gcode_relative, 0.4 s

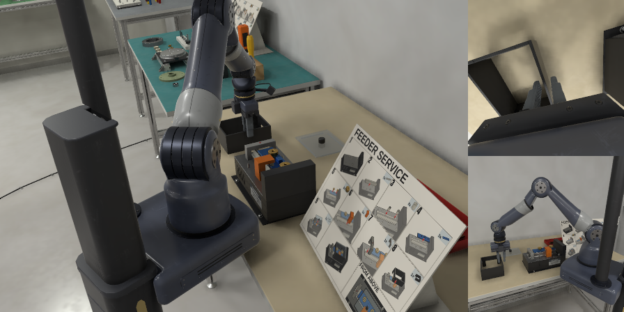R 505 321 917, 0 0 -100, -39 -92 0, 22. Base. Camera -449 -792 1629, 54 69 -48, 75 -66 -10

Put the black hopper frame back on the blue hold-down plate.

G91 G1 X0.3 Y0.2 Z-10.9 A0.0 B0.0 C0.0 S0.3
